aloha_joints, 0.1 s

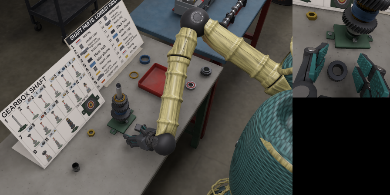R joints 110 -3 67 121 58 94 136, 575 192 48, 76 -12 -64, -16 -99 0, 62. Torso joints 502. Base. Camera 48 746 1223, 41 -49 -77, -77 -64 0
[1.924, -0.044, 1.168, 2.114, 1.019, 1.648, 2.375, 0.55, 0.502, 0.000, 0.000, 0.000]

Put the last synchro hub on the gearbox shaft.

[1.906, -0.047, 1.153, 2.111, 1.001, 1.641, 2.388, 0.55, 0.502, 0.000, 0.000, 0.000]
